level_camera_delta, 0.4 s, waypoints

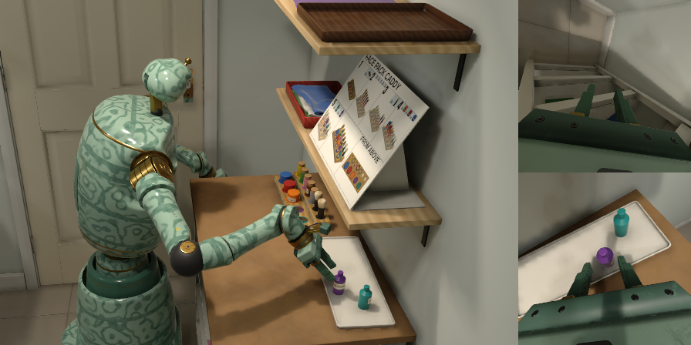R 244 1040 1339, 66 74 -9, -14 1 -99, 47. L -82 1273 2098, 56 82 9, 81 -57 13, 35. Base. Camera 1896, 2 48 88, 100 -4 0

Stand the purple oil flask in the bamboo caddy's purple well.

R529533495500500500500 L500500500 B500500500
